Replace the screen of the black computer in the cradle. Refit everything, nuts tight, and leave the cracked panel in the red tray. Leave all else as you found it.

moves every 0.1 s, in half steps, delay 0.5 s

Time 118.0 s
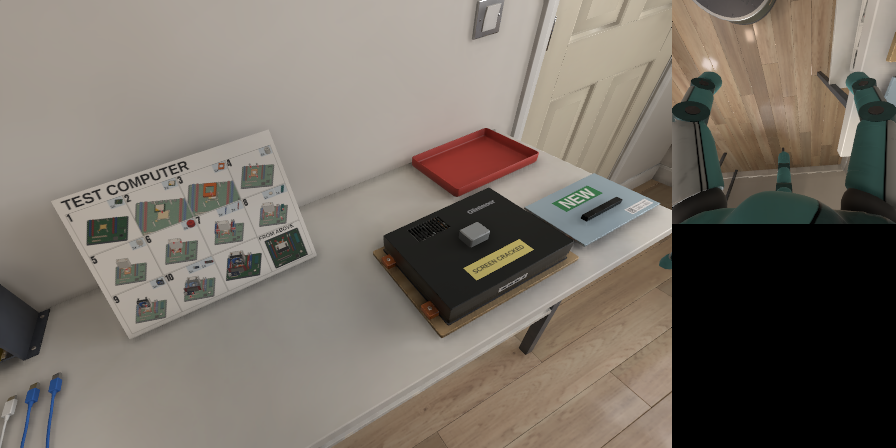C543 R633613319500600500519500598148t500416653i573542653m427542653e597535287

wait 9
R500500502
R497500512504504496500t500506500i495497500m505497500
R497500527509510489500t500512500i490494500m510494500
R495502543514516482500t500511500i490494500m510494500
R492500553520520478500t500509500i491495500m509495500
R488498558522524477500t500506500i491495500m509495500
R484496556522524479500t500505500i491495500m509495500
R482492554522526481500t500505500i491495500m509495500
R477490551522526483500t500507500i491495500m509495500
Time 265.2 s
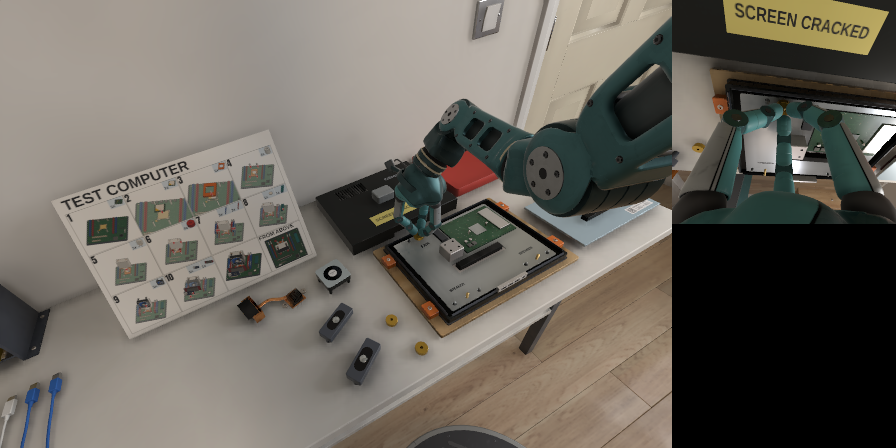C543 R531628379501600500600499497005t500489652i510506653m491505652e557552318

R498512500502554500500
R500520500500514500500
R500518498498468500500
R500516498498434500500
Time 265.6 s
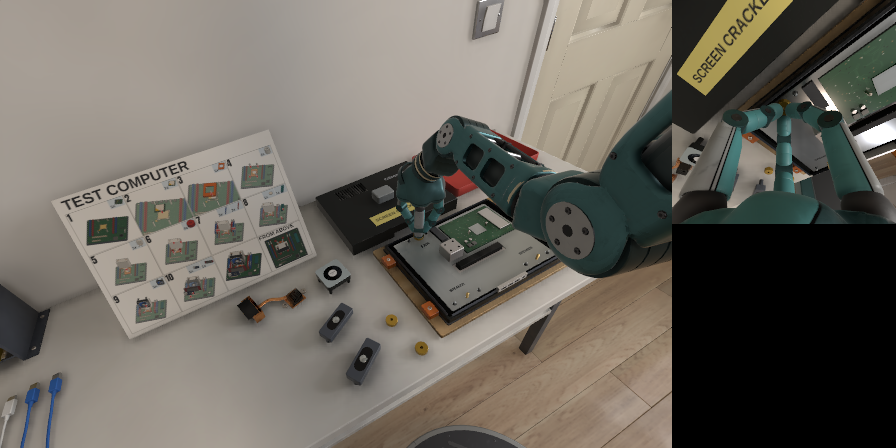C543 R531628379501600499573499432005t500489652i510506653m491505653e557558304

R500514500498414500500
R500514500498400500500
R500514500498392502500
R500514500498386502500
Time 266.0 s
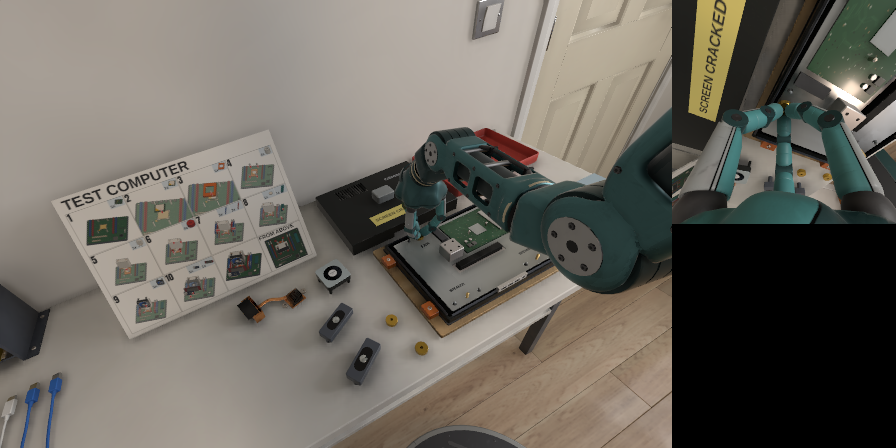C543 R530630379500600500544500410005t500489652i509505652m491505652e556559301

R500514500498382502500
R500514502498382502500m499501501
R498514500497396503500
R498512500497436503500i502501501
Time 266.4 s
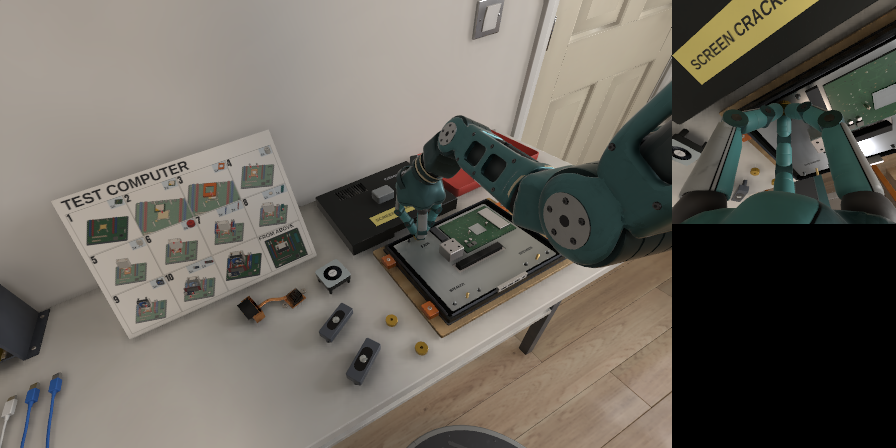C543 R531630379501600500589499453005t500489652i509505652m491505652e557557307

hold
hold
R498500498i503502502m499501502
R498492498500506502500
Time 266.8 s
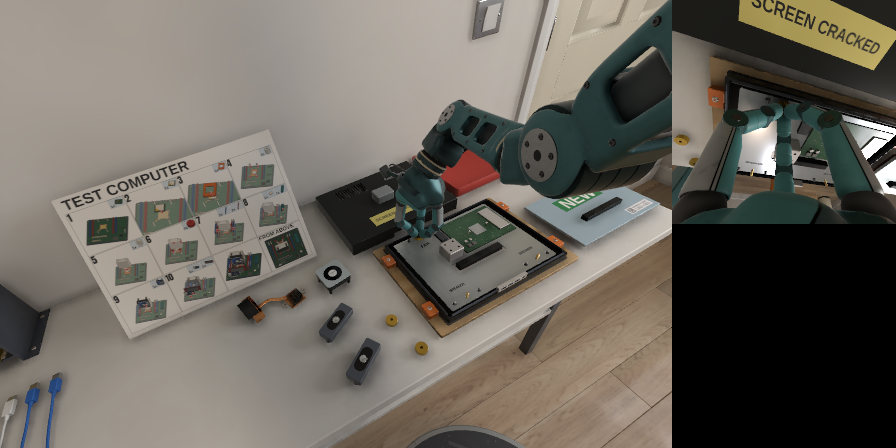C543 R531630379501600501595498532004t500489652i508505652m491505652e556550322

R498490500500546502500m498501502
R500494502500588500500i499500500m499500500
R501498496500610500500m501500499
R499498496502614500500
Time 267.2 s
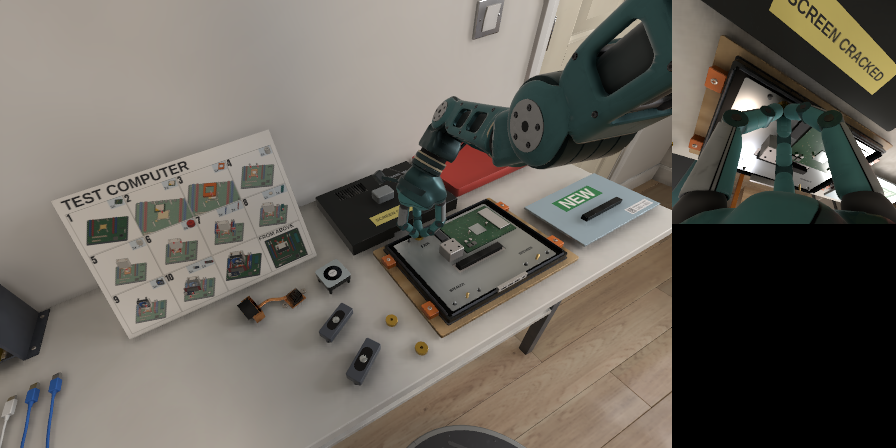C543 R531630379501600500587499549004t500489652i508505651m491505652e555545329

R498498498502614500500
R498500500502614500500
R498502500502604500500
R498502500500594500500
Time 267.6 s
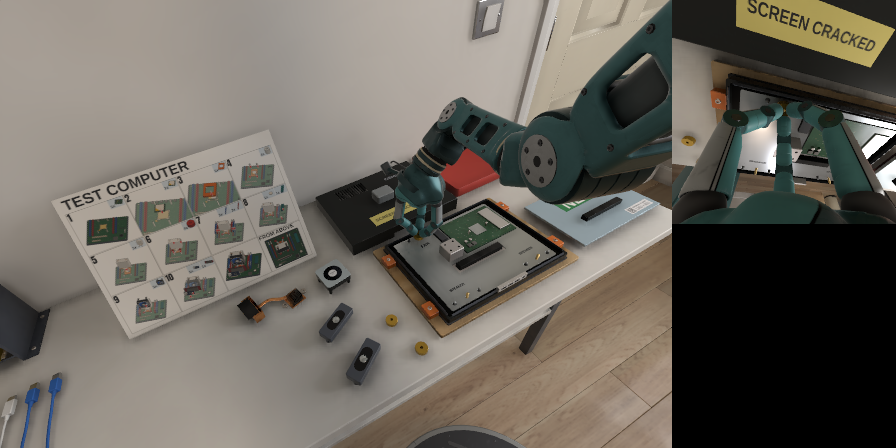C543 R531629380501600500600499509007t500489652i510506653m490506653e557551320

R498504500502574502500
R498514500502540502500
R500520498500496500500
R500514500498452498500
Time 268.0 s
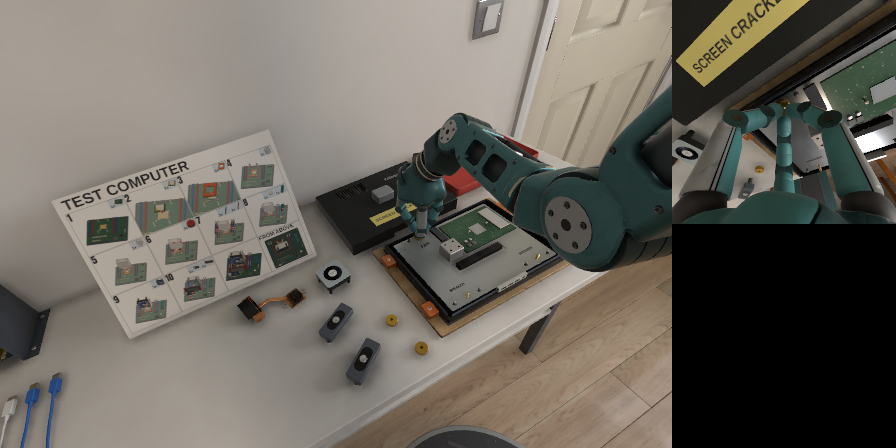C543 R531628379501600500574499433005t500489652i510505653m490506653e557557305

R500514500498426500500
R498512502498408502500
R498512502498396502500i502501502
R498512502500388502500m501499500
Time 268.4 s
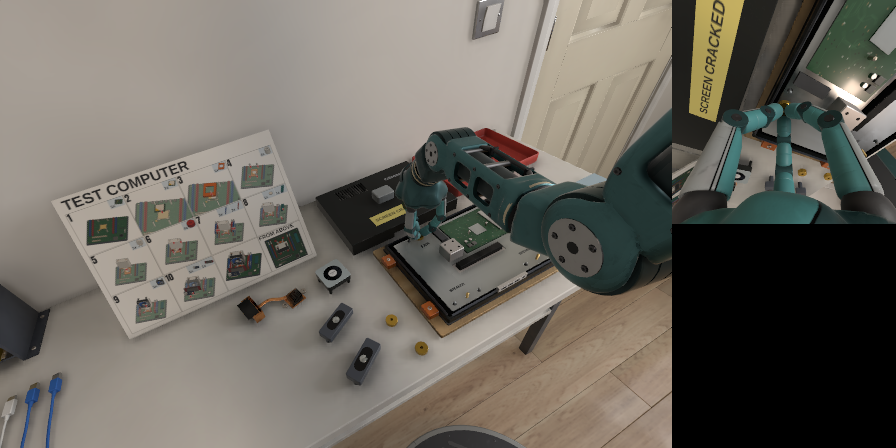C543 R531630379500600500541500409005t500489652i509505652m490506653e556559301

R498512500500384502500i503502502
R498512500498382502500
R496512501496382501500
R496504499498410502500i504502503
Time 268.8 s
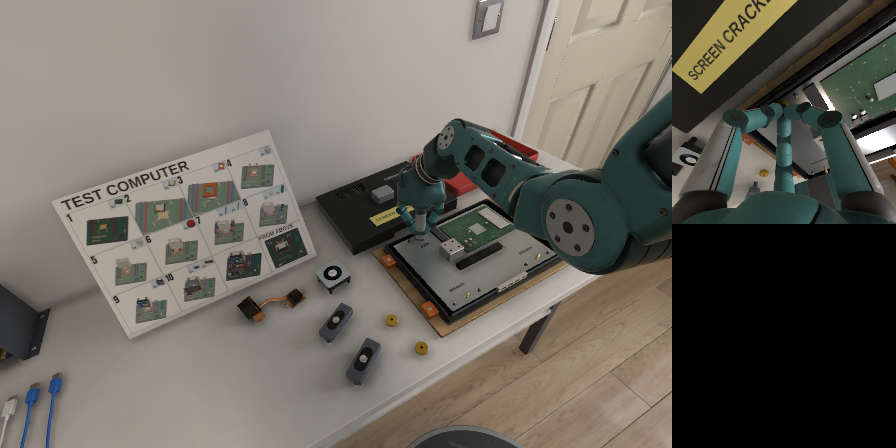C543 R531630379501600500582499443005t500489652i508505651m490506653e557557305

R496494499498456502500m502499499
R496490499498516502500
R498492500500570502500i504502502
R501496496500604502500i500500499m501500500
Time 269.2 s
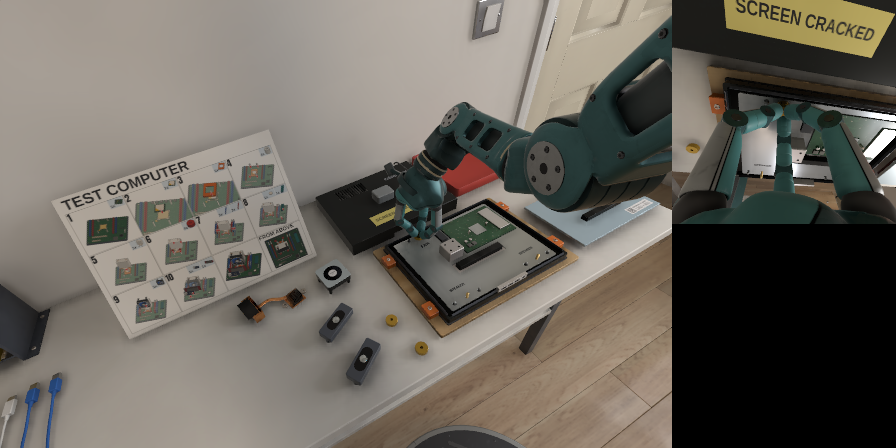C543 R531630379501600501598499521005t500489652i508505651m490506653e557551319

R501496496502614502500i498499499m499500500
R498498498502614500500i498499499
R498502498500614500500
R498502502500608500500
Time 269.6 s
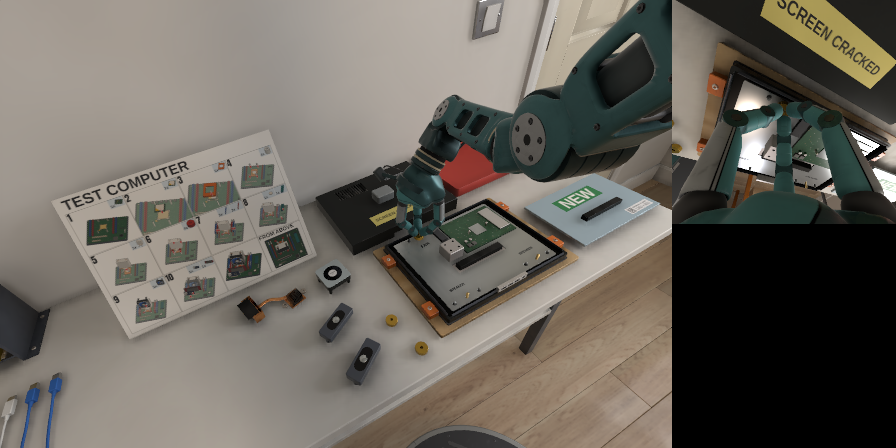C543 R530629380501600500593499536006t500489652i511506654m491505652e556547326

R498500500502598500500
R498500500502586500500
R498510500502554500500
R500520500500514500500
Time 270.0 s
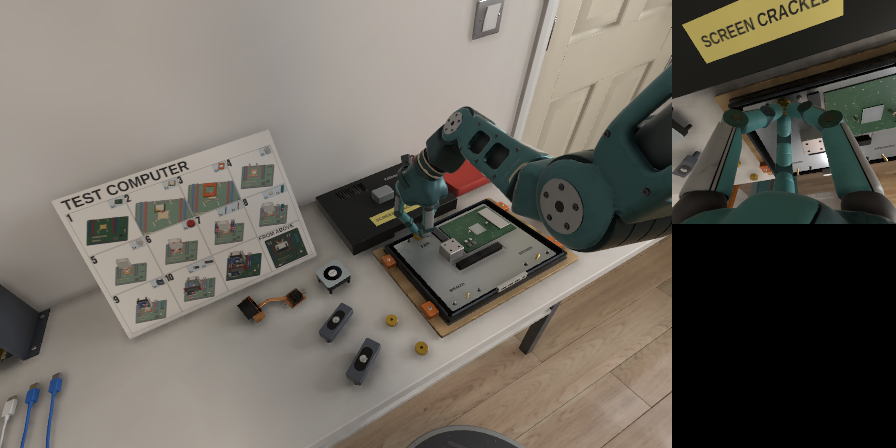C543 R531628379501600500590499456005t500489652i510506653m491505652e558556310

R500518498498470500500
R500514498498434500500
R500514500498414500500m500500501
R500514500498400502500
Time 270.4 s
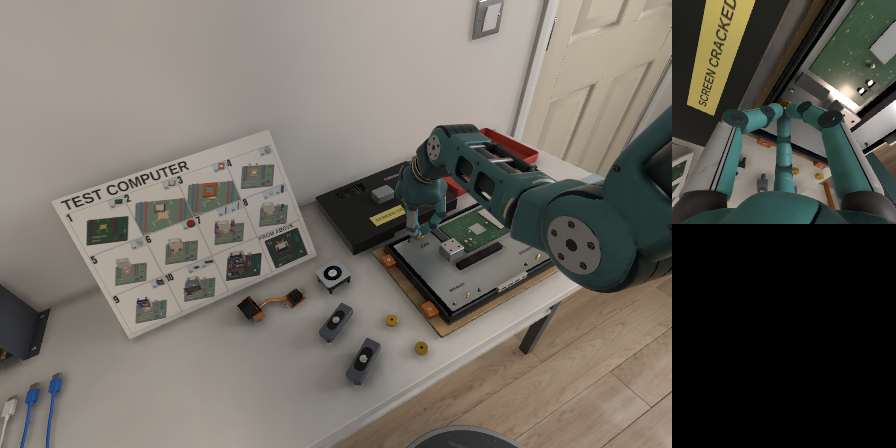C543 R530629379500600500544500410005t500489652i510506653m491505652e557559301

R500514500498390502500m499501501
R500514500500386502500m499501502
R498514500500382502500i501501502
R498514502498382502500
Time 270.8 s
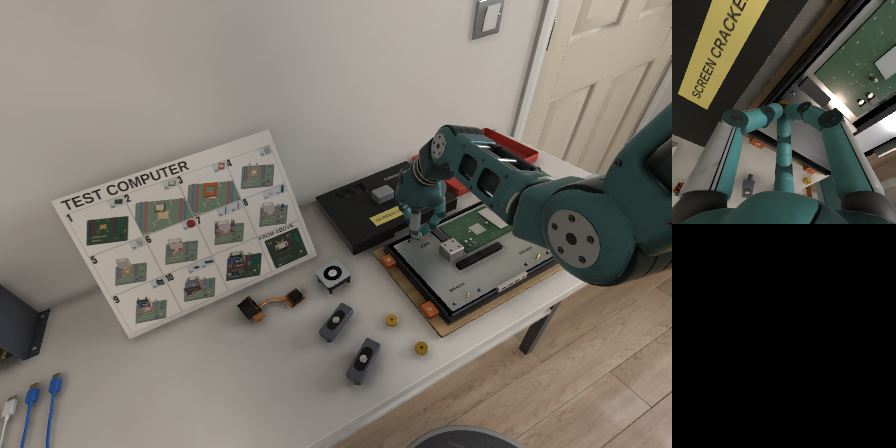C543 R531630379501600500566500425004t500489652i509505652m491505651e557558303

R498512502498396502500m498501502
R498512500498438502500i502501502m498501502
R498512500498476502500
Ri503502502
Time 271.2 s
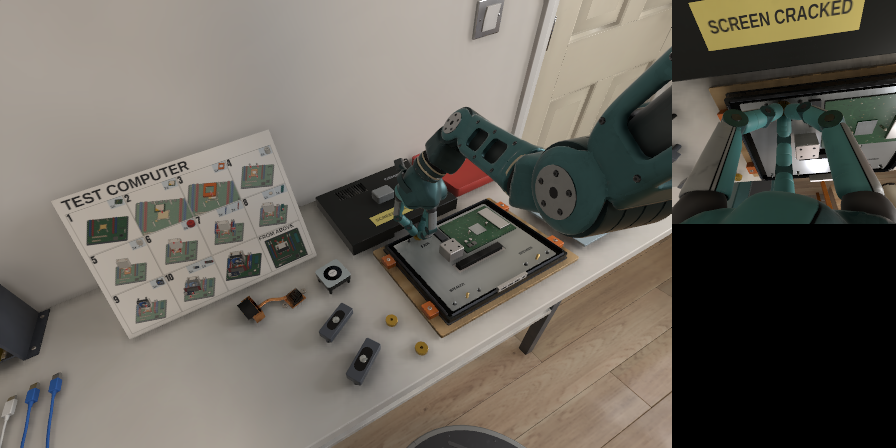C543 R531630379501600501600499492004t500489652i509505652m491505651e557554313

Rm498501502
R498510498i504502502
R498500500
R498492500498512502500i504503502
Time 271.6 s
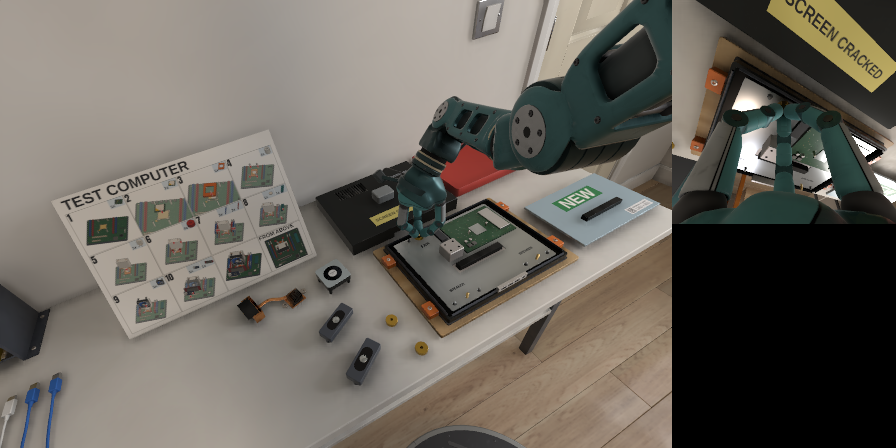C543 R531630379501600501588499547004t500489652i508505652m491505652e555546327

R498492500500554502500i504502502m497502502
R500494498502594500500i501500500m499500500
R501498494502612500500i498499499m501499499
R499498496502616502500
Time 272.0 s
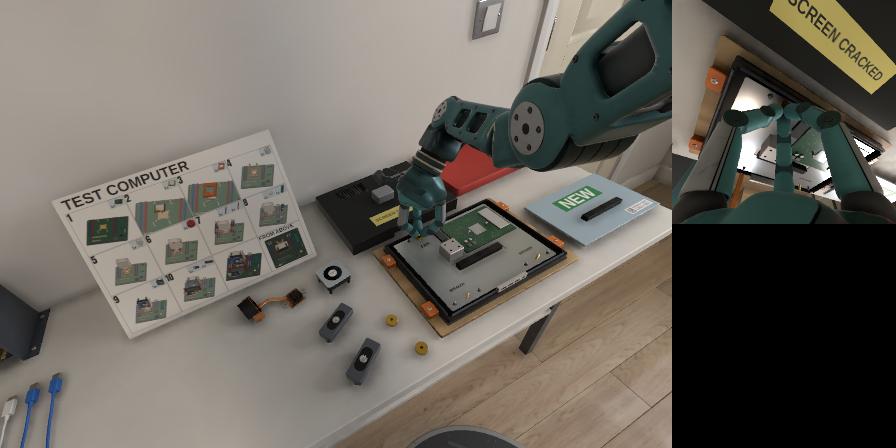C543 R531630379501600501587499549004t500489652i508505652m491505652e555546328

R498500498500616502500
R498502502500612500500
R498502502502602500500
R498500500502592500500
